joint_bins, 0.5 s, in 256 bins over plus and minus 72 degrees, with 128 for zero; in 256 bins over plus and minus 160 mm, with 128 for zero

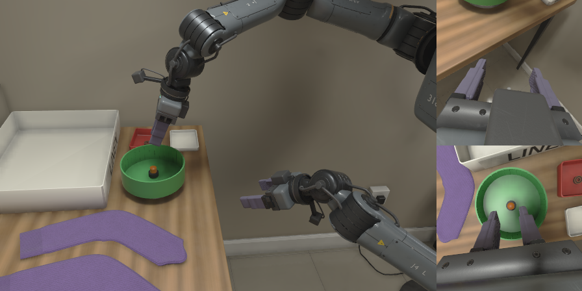R joints 107 21 -121 63 -61 9 -38, 708 -224 160, 34 -4 -94, -11 -99 0, 34. L joints 13 12 -40 111 -30 -51 34, 471 -94 57, 55 -62 -57, -75 -67 1, 75. Torso joints 309. Base. Camera 716 547 649, -18 -81 -56, -98 18 5

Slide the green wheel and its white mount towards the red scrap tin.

131 128 126 130 128 130 129 92 128 128 128 128 128 128 128 201 128 128 128 128
